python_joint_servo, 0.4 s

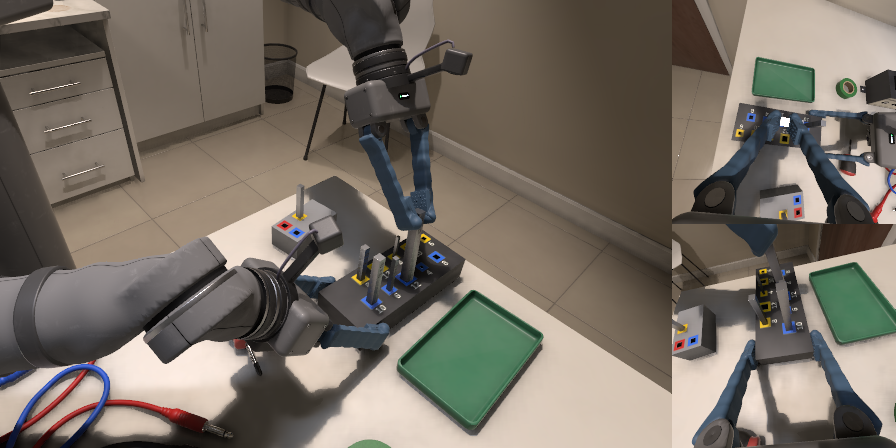R joints 35 22 -30 79 86 -72 158, 669 -88 25, 39 66 -64, 86 -51 0, 80. L joints 70 20 -71 75 -137 70 5, 719 1 125, 45 -40 -80, -51 -85 14, 11. Camera 735 -448 465, -19 75 -64, 95 30 7
right.servo_j([0.612, 0.389, -0.530, 1.375, 1.498, -1.250, 2.762])
right.gripper.move(0.080)
left.servo_j([1.218, 0.352, -1.246, 1.315, -2.392, 1.217, 0.084])
left.gripper.move(0.011)

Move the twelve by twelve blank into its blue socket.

right.servo_j([0.612, 0.389, -0.530, 1.376, 1.494, -1.249, 2.765])
right.gripper.move(0.070)
left.servo_j([1.217, 0.363, -1.246, 1.327, -2.391, 1.219, 0.085])
left.gripper.move(0.000)
